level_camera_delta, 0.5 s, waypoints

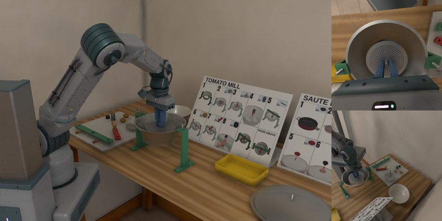R -23 510 1177, 0 100 0, -74 0 68, 13. Camera 656, 0 36 93, 100 0 0

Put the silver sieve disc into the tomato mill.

R500508500500500500487
